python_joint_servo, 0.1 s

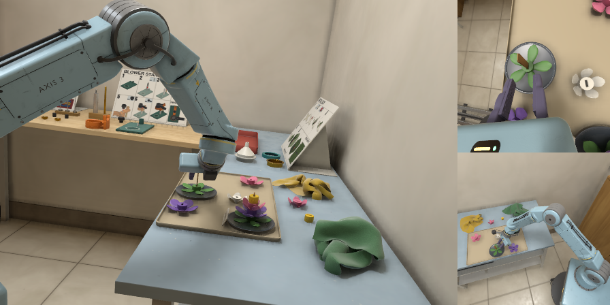R joints 20 52 17 86 -116 -38 -98, 724 7 72, 44 56 -70, 78 -62 0, 31. Torso joints 476. Base. Camera -18 -666 389, 76 61 -24, 65 -75 12
arm.servo_j([0.352, 0.902, 0.298, 1.503, -2.026, -0.671, -1.702])
arm.gripper.move(0.031)
torso.move(0.476)
base.move(0.000, 0.000, 0.000)

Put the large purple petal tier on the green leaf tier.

arm.servo_j([0.373, 0.886, 0.294, 1.511, -2.041, -0.728, -1.688])
